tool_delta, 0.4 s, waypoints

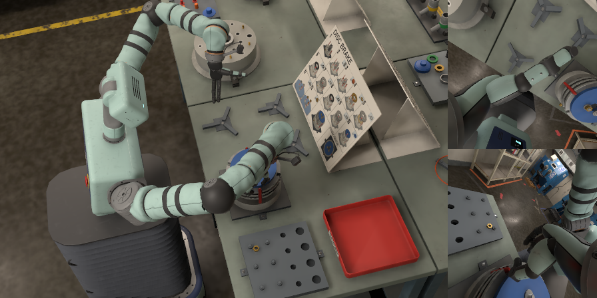R -4 1501 949, 0 100 1, -77 1 -64, 19, tips 13 18 90, 14 62 90, 5 37 62. L -121 1433 1277, 0 41 -91, 19 -89 -41, 71, tips 101 -4 42, 19 -89 104, 4 -85 108. Base. Camera 2545, -6 80 59, 100 7 0

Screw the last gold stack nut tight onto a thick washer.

R559561564499501439493t501503500i500495500m500500500 L500500500500500500501t500500500i500499500m500499499 B500500500
